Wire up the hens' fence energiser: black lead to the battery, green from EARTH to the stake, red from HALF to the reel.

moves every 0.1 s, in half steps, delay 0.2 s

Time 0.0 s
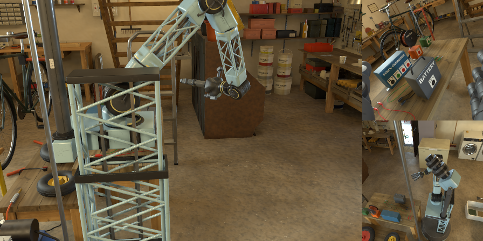C521 R520614674434515574571544555153t500408676i530590678m500590678r470590678e526502583

hold
B500500498
B500500493
B500500486
B500500479
B500500472
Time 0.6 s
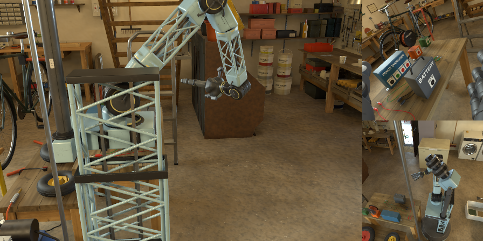C521 R521614673435515574572544554153t500408676i530590678m500590678r470590678e526502582

R501500498 B500500465
B500500459
B500500453
B500500447
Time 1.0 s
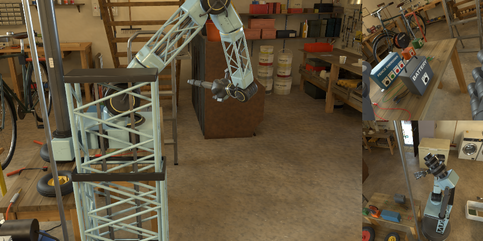C521 R532614665441515580576544548153t500408676i530590678m500590678r470590678e529502575

B500500442
R503500499 B500500437
B500500433
B500500428
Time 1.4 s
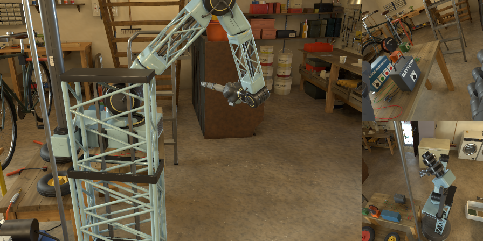C521 R549614650454515588583544536153t500408676i530590678m500590678r470590678e532502562

B500500425
B500500422
B500500420
B500500418
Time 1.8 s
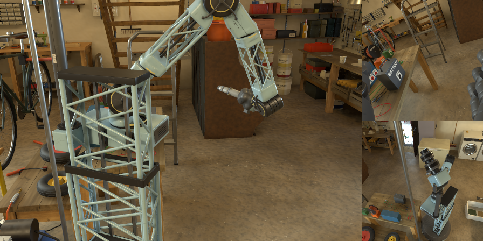C521 R568614625474515595588544518153t500408676i530590678m500590678r470590678e533503544

B500500417
B500500416
B500500416
B500500417
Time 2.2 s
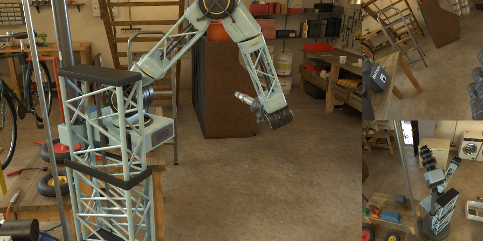C521 R583614594497515599590544496153t500408676i530590678m500590678r470590678e530503523

R498498499 B500500419
B500500421
B500500423
B500500426
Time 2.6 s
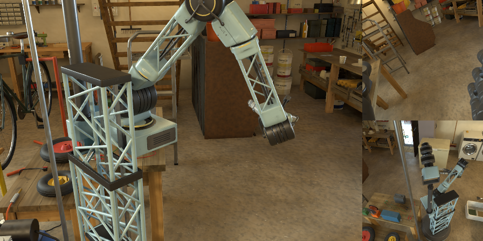C521 R590614559521515597586544475153t500408676i530590678m500590678r470590678e521502503

B500500430
B500500434
R501500503 B500500439
B500500444
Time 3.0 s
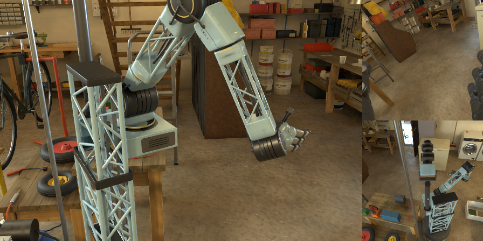C521 R589614528540515590579544457153t500408676i530590678m500590678r470590678e510502487

B500500449
B500500455
B500500462
R499500502 B500500468
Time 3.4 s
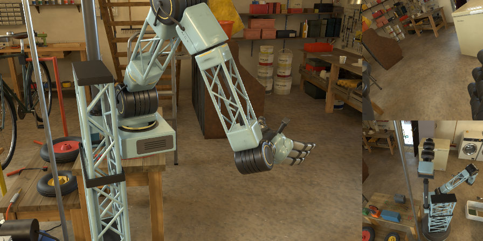C521 R584614505554515583571544445153t500408676i530590678m500590678r470590678e499502477

B500500475
R501500503 B500500482
B500500489
R501500503
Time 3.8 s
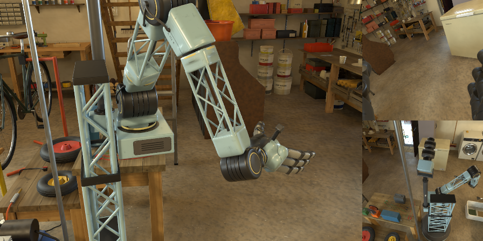C521 R580614493561515578566544439153t500408676i530590678m500590678r470590678e492502472

B500500498
B500500498
B500500496
B500500495
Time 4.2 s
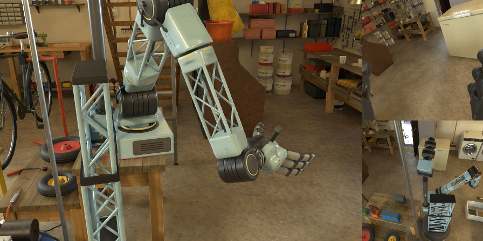C521 R579614491563515577565544438153t500408676i530590678m500590678r470590678e490502471

B500500493
B500500491
B500500490
B500500489
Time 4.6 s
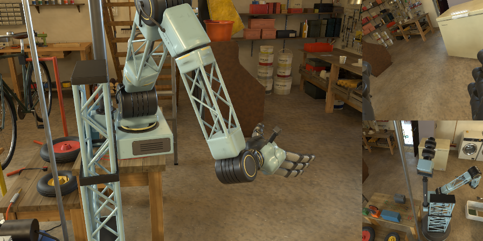C521 R578614489564515576564544437153t500408676i530590678m500590678r470590678e489502470

B500500488
B500500486
B500500485
B500500484
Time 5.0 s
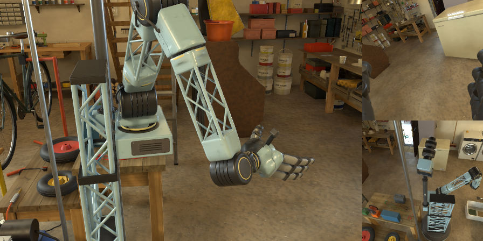C521 R576614484566515573562544435153t500408676i530590678m500590678r470590678e487502469

B500500484
B500500483
B500500482
B500500481
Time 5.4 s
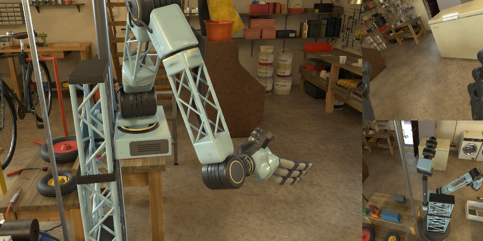C521 R573614478570515570559544432153t500408676i530590678m500590678r470590678e483502467

B500500482
B500500482
B500500482
B500500481
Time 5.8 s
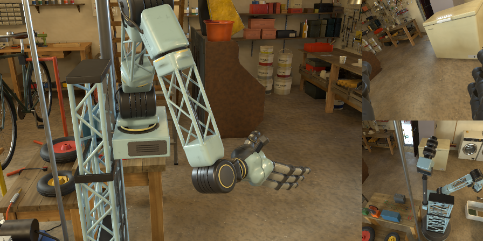C521 R570614471573515567556544429153t500408676i530590678m500590678r470590678e479502465

B500500482
B500500482
B500500483
B500500483
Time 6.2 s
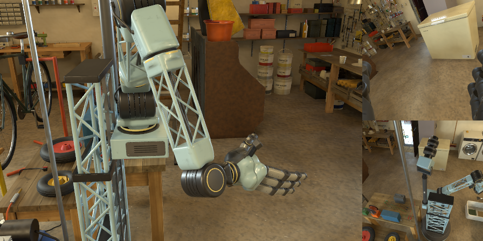C521 R565614465577515563552544426153t500408676i530590678m500590678r470590678e475502463

B500500485
B500500486
B500500487
B500500487
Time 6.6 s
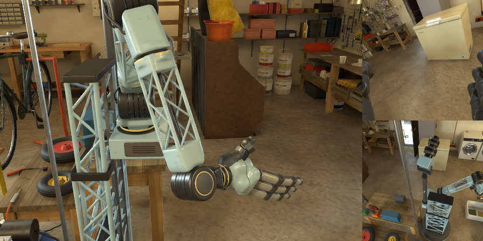C521 R561614459579515559548544424153t500408676i530590678m500590678r470590678e470502462

B500500489
B500500490
B500500492
B500500493
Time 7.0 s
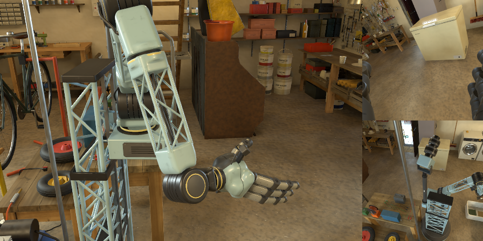C521 R558614455581515556546544422153t500408676i530590678m500590678r470590678e467502461

B500500495
B500500497
B500500498
hold
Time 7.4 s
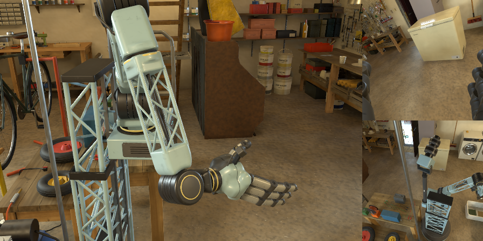C521 R556614453582515555544544422153t500408676i530590678m500590678r470590678e466502460

hold
hold
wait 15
B501500500
B508500500
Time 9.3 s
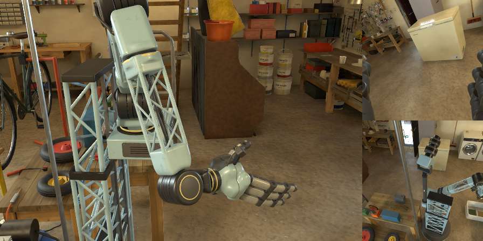C521 R556614453583515554544544422153t500408676i530590678m500590678r470590678e465502460

B520500500
B535500500
B550499494
B565498483
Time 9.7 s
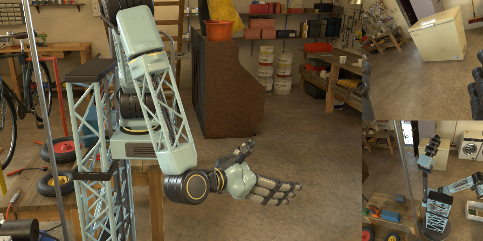C521 R562614455582515556545544422153t500408676i530590678m500590678r470590678e469502460

B575498476
B568500497
B559500503
B549500502
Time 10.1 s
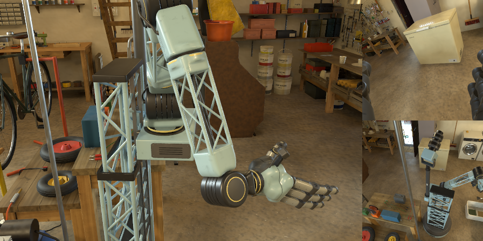C521 R586614450583515554544544421153t500408676i530590678m500590678r470590678e490502458

B537500503
B525500503
B512500502
B504500502
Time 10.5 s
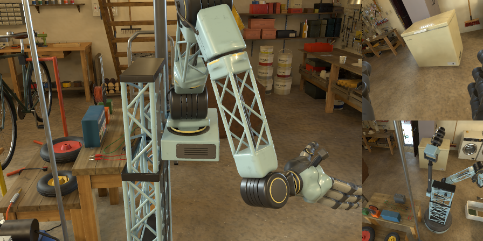C521 R606614449583515554544544422153t500408676i530590678m500590678r470590678e512502457

B504500506
B508501510
B513501515
B518501519
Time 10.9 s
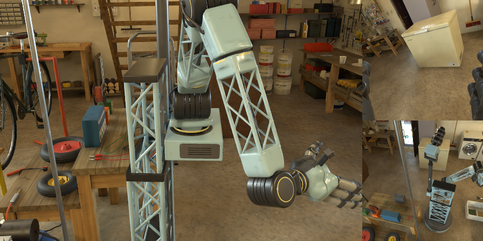C521 R608614450582514555545544422153t500408676i530590678m500590678r470590678e517502456

B523501524
B526501528
R503500503 B530501533
B534502537
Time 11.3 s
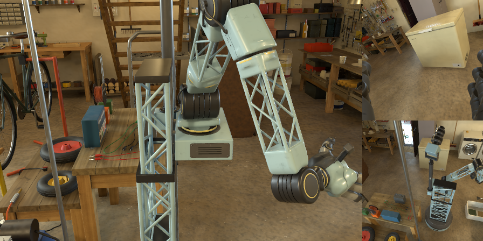C521 R622614457578515560550544425153t500408676i530590678m500590678r470590678e529502458

B538502541
B542502544
B545502547
R502500501 B548503553
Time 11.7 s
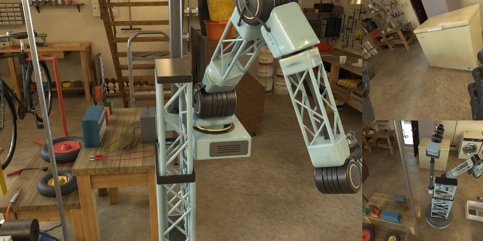C521 R646614473571515569558544431153t500408676i530590678m500590678r470590678e552502462

B552503557
B555503559
B558503562
R499500502 B561504567
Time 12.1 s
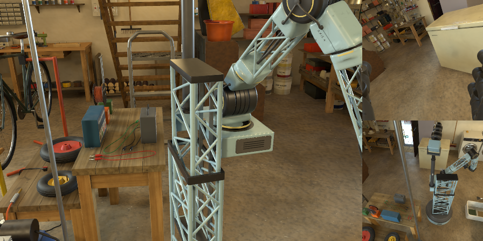C521 R676614498559515579568544441153t500408676i530590678m500590678r470590678e584502472

B563504570
B565505571
B568505574
B570505576
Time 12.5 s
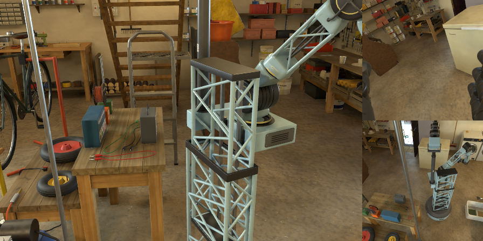C521 R708614535543515589578544456153t500408676i530590678m500590678r470590678e621502491

B572505577
B573506580
B574506582
B575506582
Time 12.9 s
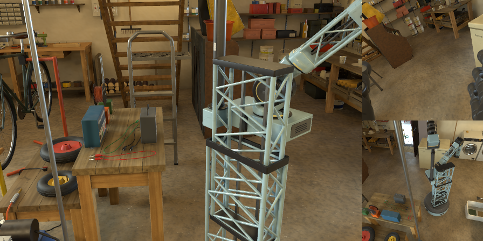C521 R733614584521515597586544474153t500408676i530590678m500590678r470590678e659502522

B577506582
B577507584
R499500504 B577507585
B577507583
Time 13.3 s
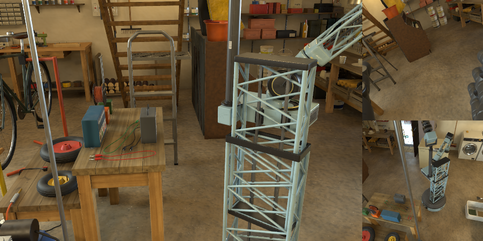C521 R748614643497515599590544496153t500408676i530590678m500590678r470590678e691502564

B578507582
B577507582
B577506581
B576506579
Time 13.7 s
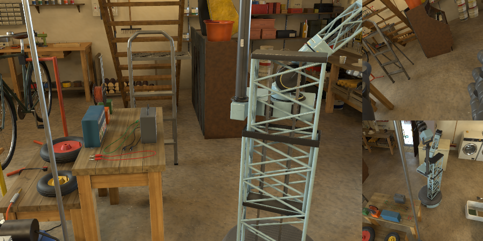C521 R747614706472515595588544519153t500408676i530590678m500590678r470590678e712502614

B575506579
B573506578
R498498499 B572505575
B571505573
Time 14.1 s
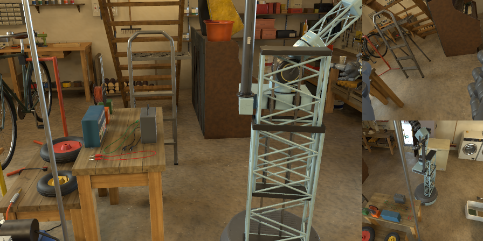C521 R732614765450515585581544540153t500408676i530590678m500590678r470590678e720502667

B569505572
B566505570
B564504567
B562504564
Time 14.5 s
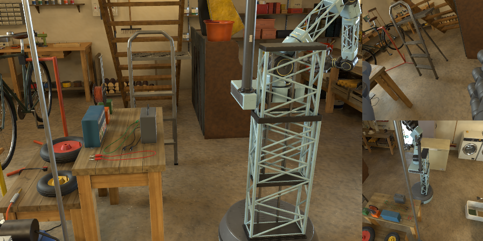C521 R705614814432515572570544557153t500408676i530590678m500590678r470590678e716502717

B559504562
B556503559
B554503554
B551502551
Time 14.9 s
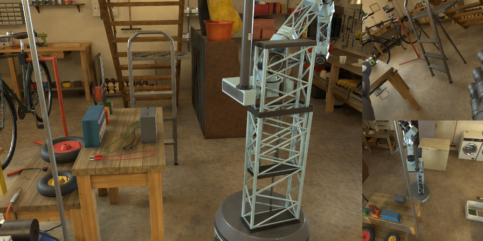C521 R673614851419515557557544570153t500408676i530590678m500590678r470590678e702502759

R500500500 B547502549
B543502545
B540501542
B537501536
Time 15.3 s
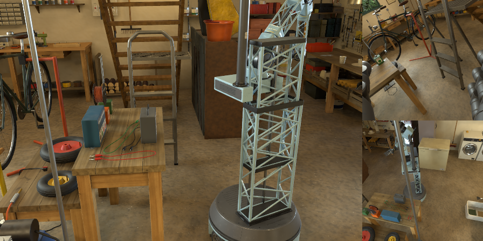C521 R643614876411515543545544578153t500408676i530590678m500590678r470590678e686502791

B533501534
B528501530
B524500525
R503498497 B521500521
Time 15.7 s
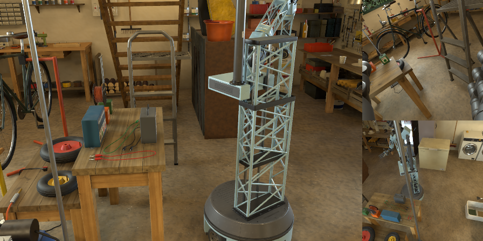C521 R619614891407515533536544582153t500408676i530590678m500590678r470590678e670502812

B517500518
R501500498 B512500514
R503500499 B508500510
B504500507
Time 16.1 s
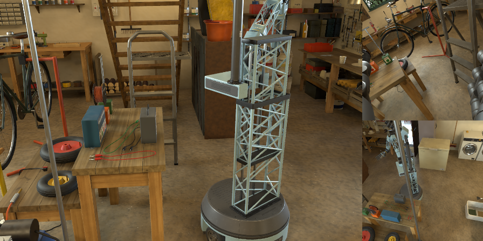C521 R606614898405515528532544584153t500408676i530590678m500590678r470590678e660502823

B502500507
B501500512
B502500520
R496500500 B504500529
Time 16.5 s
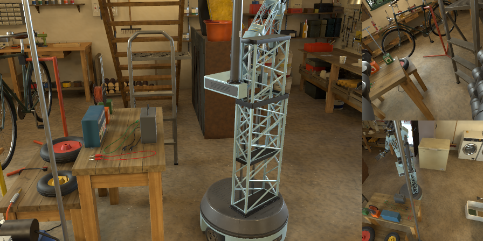C521 R603614899405515526530544585153t500408676i530590678m500590678r470590678e658502826

B505500538
B506500546
B507500553
B508500559
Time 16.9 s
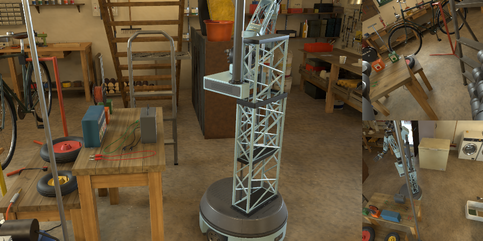C521 R588614899403515517522544587153t500408676i530590678m500590678r470590678e651502831

B509501565
R498500499 B510501571
B510501575
B510501577
